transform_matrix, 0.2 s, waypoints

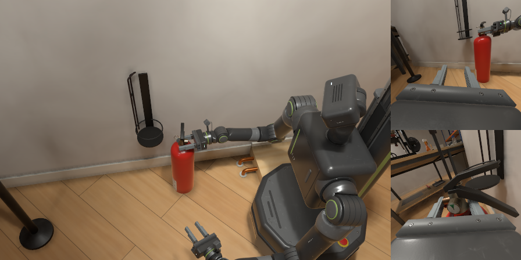R 588 -319 394, 99 14 -5, 12 -96 -25, 56. L 570 82 330, 48 -88 0, -85 -46 -26, 42. Camera 646 694 1697, -8 -64 -76, -99 11 1
right matrix: 0.085 0.125 0.989 0.588 -0.245 -0.959 0.142 -0.319 0.966 -0.254 -0.051 0.394; gripper: 0.056
left matrix: -0.228 -0.846 0.482 0.570 -0.129 -0.465 -0.876 0.082 0.965 -0.262 -0.003 0.330; gripper: 0.042

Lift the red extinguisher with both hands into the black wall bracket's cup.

right matrix: 0.078 0.029 0.997 0.589 -0.241 -0.969 0.047 -0.319 0.967 -0.244 -0.068 0.398; gripper: 0.047
left matrix: -0.228 -0.846 0.482 0.570 -0.129 -0.465 -0.876 0.083 0.965 -0.262 -0.003 0.331
